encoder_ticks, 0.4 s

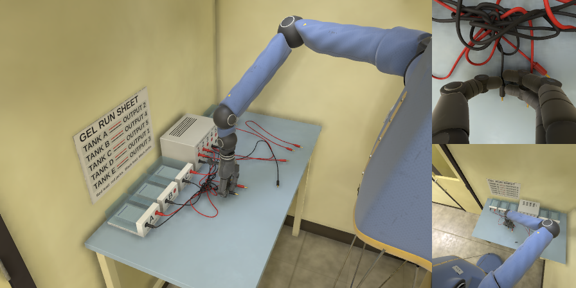R joints 88 29 -125 101 -54 -8 -118, 689 -155 10, 0 1 -100, 12 -99 -1, 1, tips 0 -15 159, 15 6 160, -15 12 160. Torso joints 906. Base. Camera 136 843 1016, 43 -71 -55, -86 -51 -2
3046,2383,626,3195,1428,1952,710,1,0,-15,159,15,6,160,-15,12,160,906,0,0,2048

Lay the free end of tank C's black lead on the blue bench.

3053,2399,657,3216,1393,1953,715,0,0,-13,158,15,5,159,-15,10,159,907,0,0,2048
